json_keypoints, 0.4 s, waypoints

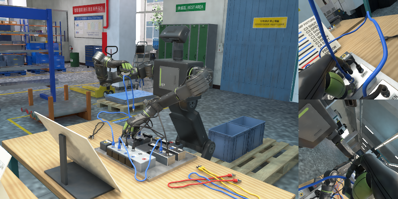R 371 -57 381, -11 60 -79, -46 68 58, 0, tips 17 34 107, 20 50 108, 7 45 63, -10 43 56, -22 42 51. L 437 31 79, 10 -23 -97, -94 30 -17, 21, tips 15 -29 124, 24 -65 125, 7 -65 125, -10 -40 66, -21 -39 59. Base. Camera 1359 1123 612, -68 -70 -23, -72 69 3
{"right": {"points": [383.6, -129.0, 475.5, 375.4, -63.3, 374.9, 366.3, -49.8, 386.5], "thumb": [17.5, 34.5, 106.7], "index": [19.8, 49.8, 108.2], "middle": [6.5, 44.7, 63.0], "ring": [-10.0, 43.2, 55.9], "little": [-22.0, 41.6, 50.7]}, "left": {"points": [424.3, 58.8, 195.4, 417.3, 37.6, 75.7, 456.2, 25.2, 82.8], "thumb": [14.6, -28.8, 123.9], "index": [23.8, -65.2, 125.2], "middle": [6.6, -65.3, 124.9], "ring": [-10.1, -39.9, 65.7], "little": [-21.4, -38.8, 59.1]}, "base": [0.0, 0.0, 0.000]}

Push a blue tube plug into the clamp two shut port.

{"right": {"points": [383.4, -129.0, 475.7, 375.2, -63.3, 375.2, 366.0, -49.8, 386.7], "thumb": [18.4, 41.5, 102.7], "index": [20.9, 41.9, 102.9], "middle": [6.5, 44.4, 63.2], "ring": [-10.2, 43.4, 55.8], "little": [-21.5, 41.2, 50.9]}, "left": {"points": [432.1, 51.2, 213.0, 420.7, 37.5, 92.6, 459.0, 25.4, 97.1], "thumb": [14.5, -29.0, 123.9], "index": [23.9, -64.9, 125.2], "middle": [6.5, -65.2, 124.8], "ring": [-10.1, -39.9, 66.4], "little": [-21.1, -38.8, 59.2]}, "base": [0.1, 0.0, 0.000]}
